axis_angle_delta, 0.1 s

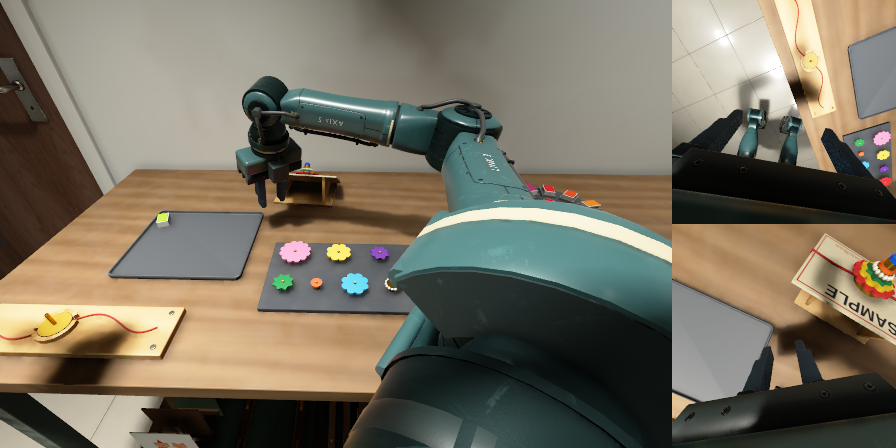R 506 -427 61, 22 -9 -97, -32 -95 1, 31. L 462 4 225, 0 0 -100, 0 -100 0, 110. Base. Head -54 37. Camera 80 -70 397, 47 -65 -60, -81 -59 0

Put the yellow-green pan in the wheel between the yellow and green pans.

right position: 4.2 3.6 0.0; rotation: -0.14 -0.27 -0.95 3.7
left position: 0.0 0.0 0.0
base: 0.0 0.0 0.0
